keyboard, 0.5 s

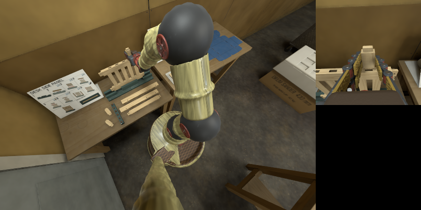R -212 574 662, -50 41 77, 84 0 54, 33. Base. Camera 955, 0 92 39, 100 0 0

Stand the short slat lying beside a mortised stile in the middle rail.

> f11 x9
